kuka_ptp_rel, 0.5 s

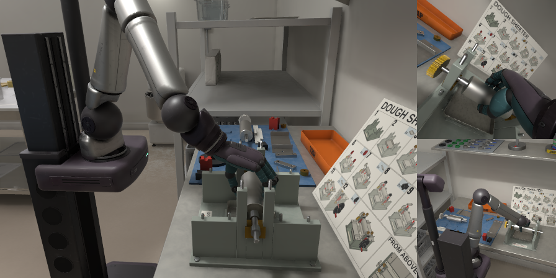R joints 20 21 -25 114 84 38 -108, 487 -228 92, 18 2 -98, 98 0 18, 43, tips 14 18 124, 21 75 125, 4 76 126, -12 76 122, -28 74 109. Torso joints 574. Base. Camera 450 -843 439, -9 94 -34, 100 8 -2

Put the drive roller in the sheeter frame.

PTP_REL {A1 -0.14, A2 0.30, A3 0.46, A4 0.60, A5 2.01, A6 -1.34, A7 -2.73}
GRIP(28.5)
SET_thumb({thumb_x -0.7, thumb_y -15.1, thumb_z 7.0})
SET_index({index_x 0.5, index_y 8.0, index_z 3.0})
SET_middle({middle_x -0.5, middle_y 4.6, middle_z 2.3})
SET_ring({ring_x -0.6, ring_y 3.4, ring_z 0.9})
SET_little({little_x -1.0, little_y 1.0, little_z 0.0})
